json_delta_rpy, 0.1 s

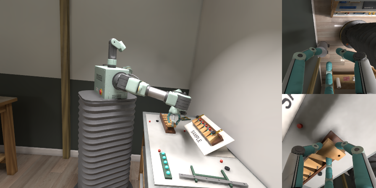R 462 -263 79, -1 1 -100, -95 32 1, 41, tips 0 -28 145, 24 14 146, -26 15 146. L 354 385 198, 0 0 -100, 0 -100 0, 44, tips 0 30 147, 25 -15 146, -26 -15 147. Base. Camera -385 -1098 547, 52 83 -21, 86 -51 9

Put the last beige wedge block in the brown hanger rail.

{"right": {"position": {"x": 0.6, "y": 0.1, "z": -2.4}, "grip": 0.19}}
